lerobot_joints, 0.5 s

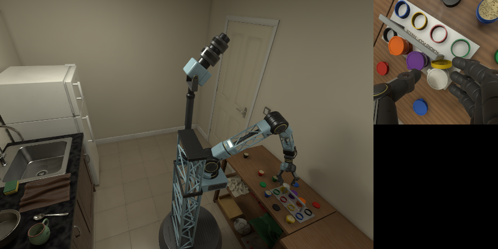R joints 12 45 17 98 -48 51 -92, 750 -108 110, -2 -39 -92, -61 74 -30, 56, tips 0 -41 176, 30 38 178, 0 39 178, -30 39 178. Torso joints 533. Base. Camera -406 -870 1261, 25 81 -53, 96 -25 7
{"j1.pos": 11.9, "j2.pos": 45.3, "j3.pos": 16.6, "j4.pos": 98.0, "j5.pos": -47.7, "j6.pos": 50.7, "j7.pos": -91.8, "grip.pos": 37, "thumb_x.pos": 0.0, "thumb_y.pos": -40.7, "thumb_z.pos": 175.6, "index_x.pos": 30.3, "index_y.pos": 38.4, "index_z.pos": 178.1, "middle_x.pos": 0.0, "middle_y.pos": 38.6, "middle_z.pos": 178.0, "ring_x.pos": -30.3, "ring_y.pos": 38.9, "ring_z.pos": 177.7, "t1.pos": 533.0, "forward.pos": 0.0, "left.pos": 0.0, "turn_left.pos": 0.0}

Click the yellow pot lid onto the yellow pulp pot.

{"j1.pos": 8.2, "j2.pos": 46.1, "j3.pos": 13.7, "j4.pos": 98.2, "j5.pos": -50.8, "j6.pos": 52.5, "j7.pos": -87.3, "grip.pos": 37, "thumb_x.pos": 0.0, "thumb_y.pos": -40.7, "thumb_z.pos": 176.5, "index_x.pos": 30.3, "index_y.pos": 39.2, "index_z.pos": 178.3, "middle_x.pos": 0.0, "middle_y.pos": 38.8, "middle_z.pos": 177.7, "ring_x.pos": -30.3, "ring_y.pos": 37.8, "ring_z.pos": 177.8, "t1.pos": 533.0, "forward.pos": 0.0, "left.pos": 0.0, "turn_left.pos": 0.0}
